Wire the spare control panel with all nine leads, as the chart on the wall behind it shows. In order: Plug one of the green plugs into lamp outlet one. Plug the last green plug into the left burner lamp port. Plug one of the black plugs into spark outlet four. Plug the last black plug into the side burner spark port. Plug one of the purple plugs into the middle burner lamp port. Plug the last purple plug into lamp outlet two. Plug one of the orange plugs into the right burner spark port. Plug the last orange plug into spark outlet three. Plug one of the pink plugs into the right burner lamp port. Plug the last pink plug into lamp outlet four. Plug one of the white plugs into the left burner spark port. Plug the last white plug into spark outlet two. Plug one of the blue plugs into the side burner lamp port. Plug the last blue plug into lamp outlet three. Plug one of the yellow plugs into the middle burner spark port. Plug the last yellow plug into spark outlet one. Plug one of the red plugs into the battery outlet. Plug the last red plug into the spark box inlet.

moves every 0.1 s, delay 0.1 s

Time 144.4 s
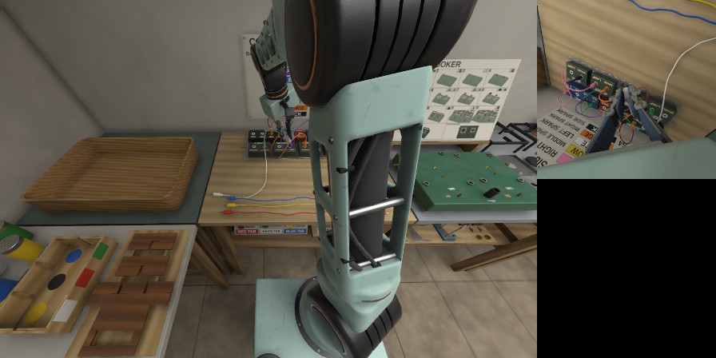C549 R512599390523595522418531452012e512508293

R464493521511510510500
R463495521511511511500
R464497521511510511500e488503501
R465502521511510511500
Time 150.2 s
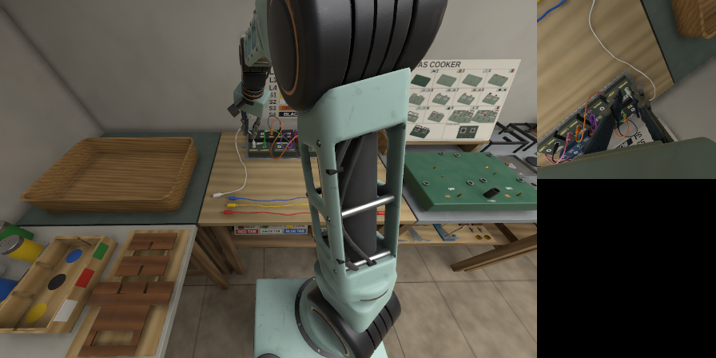C549 R480600392484596524411476538021e511508293

R491506477487510510500
R491508476487510511500
R491509476487509511500
R491509477487509510500
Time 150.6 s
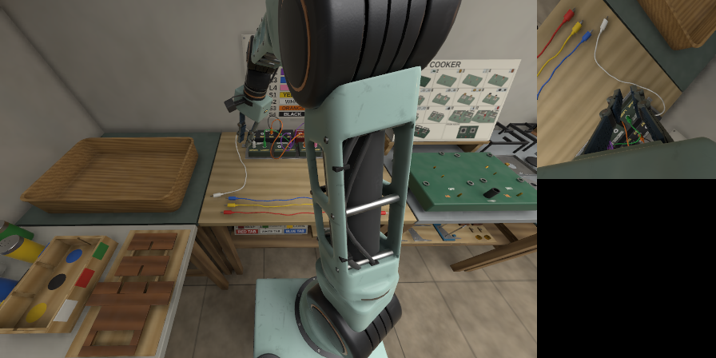C549 R476602382471595509422471556021e513508293

R491509478487510510500
R491510477487510510500
R492510478487509510500
R491510478487509510500
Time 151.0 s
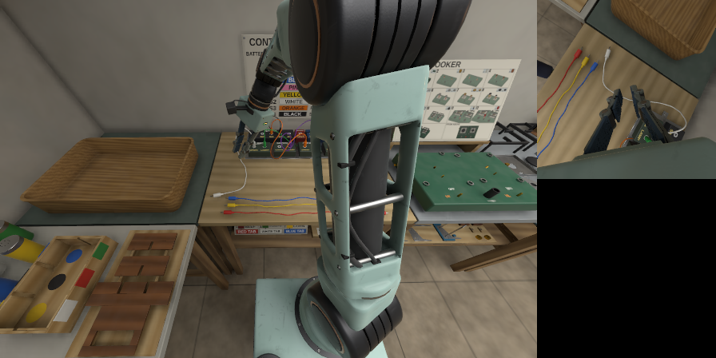C549 R472606372457590496436473572021e515508295

R491511478487510510500
R492513479488510510500
R493515480487510510500
R493517482487510510500
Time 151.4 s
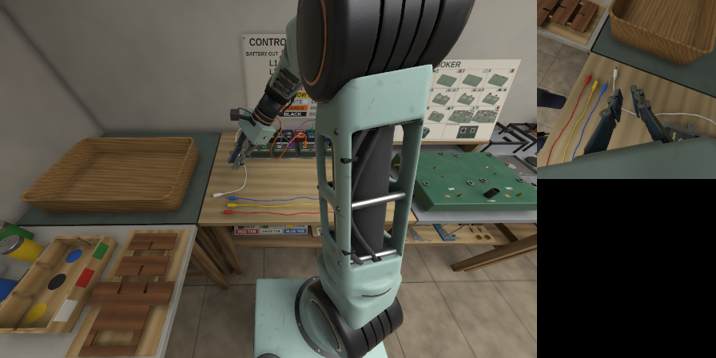C549 R468611362443581488452479585021e516509297

R493519485488509510500
R494520487488509510500e497510518
R496522490487509510500
R497523492488509510500
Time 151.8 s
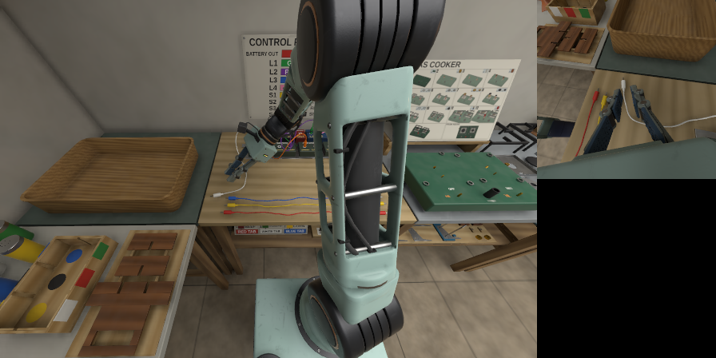C549 R465620356429568483468490594021e516513304

R499522495490508508500
R499518498493506505500
R499513499496503503500
R500507499
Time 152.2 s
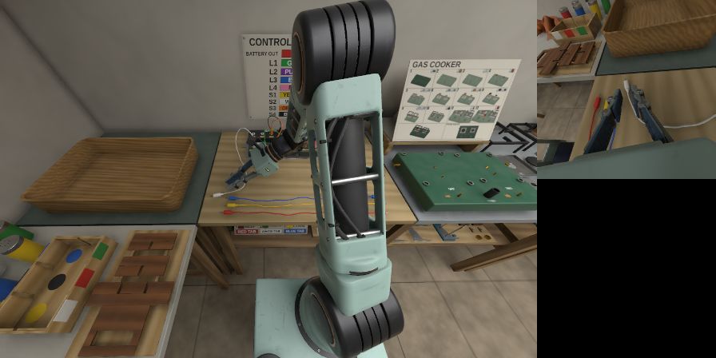C549 R464629354420558483478500598021e516519313

hold
hold
hold
R492502499
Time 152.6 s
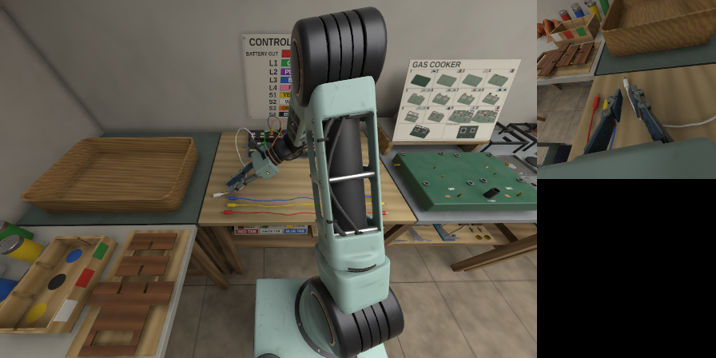C549 R464630354420557482478500598021e516519313

R484504497
R476507494500499500500
R474509493
R482511496
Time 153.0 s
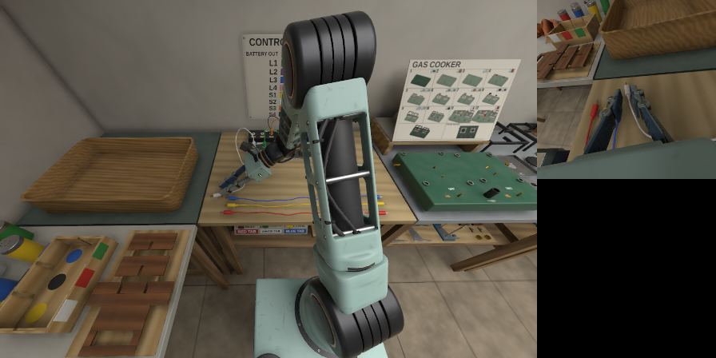C549 R455632352420557481477500597021e513520314

R492511498
R497510500
R499508500
hold
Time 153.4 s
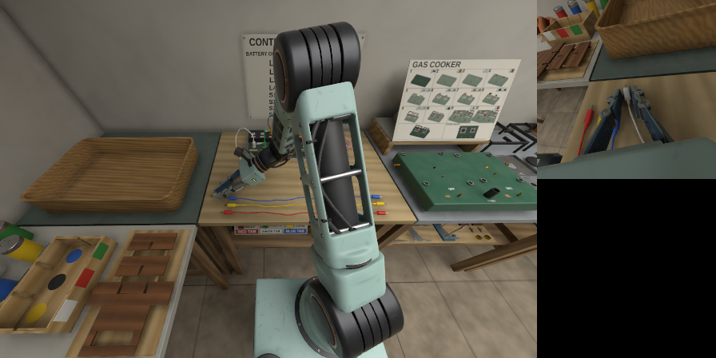C549 R453636352420557482477500597021e512523317

hold
R501502500500500499479
hold
hold
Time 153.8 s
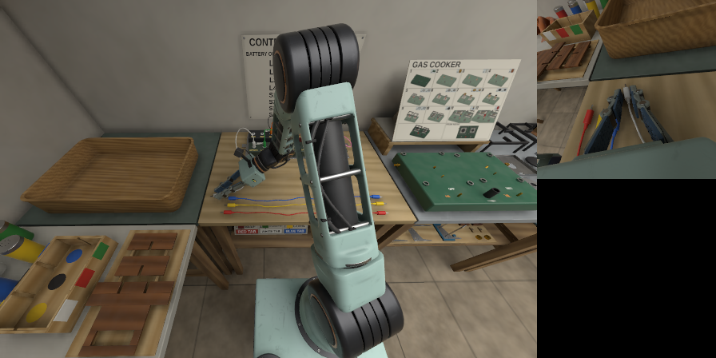C549 R453637351420557481477500597013e512523317

hold
hold
hold
R500500501
R501491502502498498500
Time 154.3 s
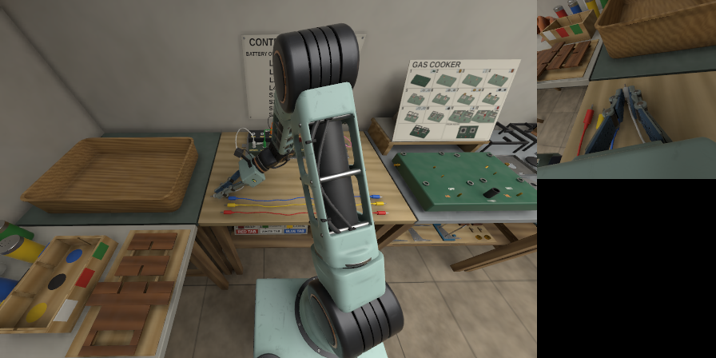C549 R453637351420557481477500597012e512522317

R502480503504497497500
R504471507508494494500
R506469513511492492500
R509472520511491491500
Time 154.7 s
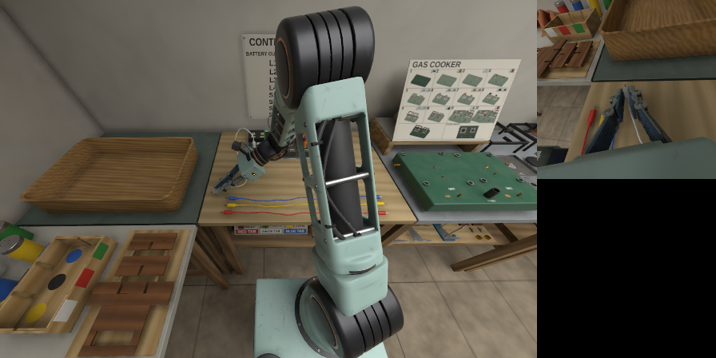C549 R454627354426564482471493595012e512515307

R512476527512491490500
R513479529512490490500
R513480530512490491500
R513481530512491491500e494500497
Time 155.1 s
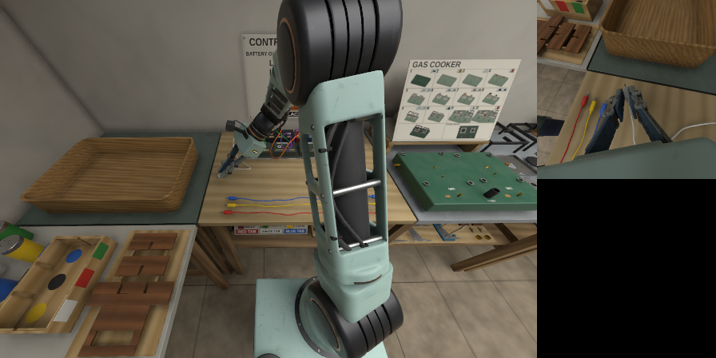C549 R460617365439577484455483588012e512513304

R514481530512491491500
R514480530512491491500
R514481530512491490500
R514482531513491490500
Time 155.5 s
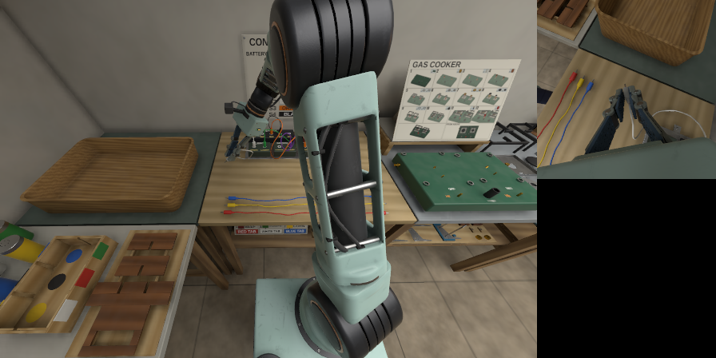C549 R466608378452587491441475577012e510514304

R514483531513490490500
R514485532513491491500
R515486533512491491500
R515488535512491490500
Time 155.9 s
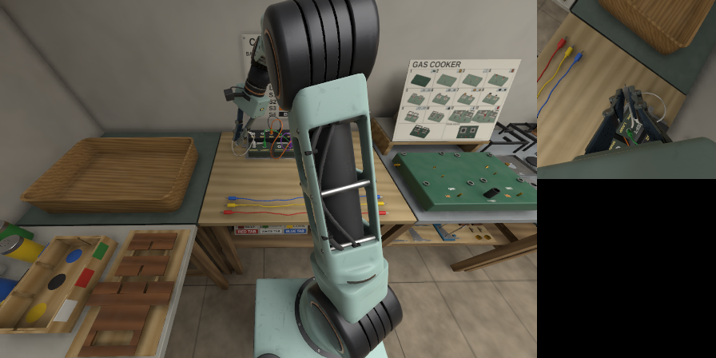C549 R472601392466594502427472562012e508516306

R515491535513491491500
R515493534513491491500
R516495534513491491500
R515497535513491490500
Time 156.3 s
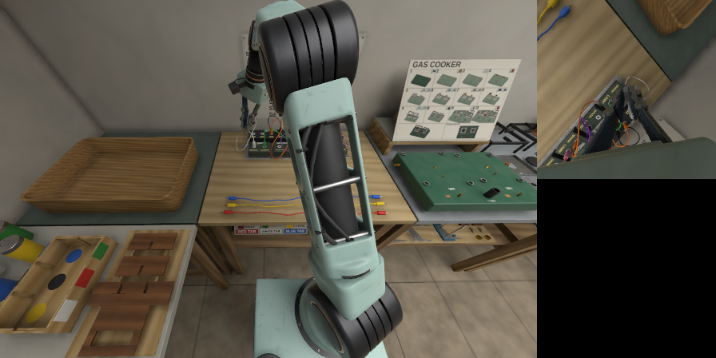C549 R479597407479596515415474546012e507519310

R516499536513491490500
R515500536512491491500
R516503535512491491500
R515510532513491490500
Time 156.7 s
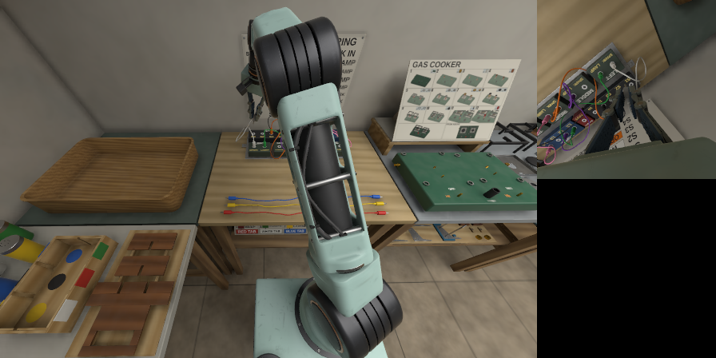C549 R487597423489595530406480529012e506523315

R512519527513491490500
R507528519513490491500
R504534510513490491500e489498493
R501534503512492492500
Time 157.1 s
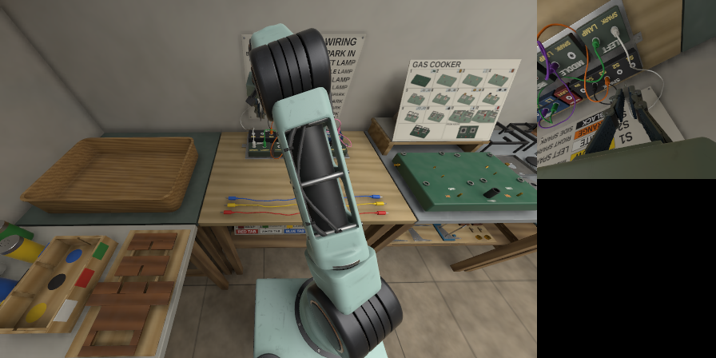C549 R491607433497589546401491511012e503524315

R500531500510493492500
R500524499506495495500
R499518499503498498500
R500510499
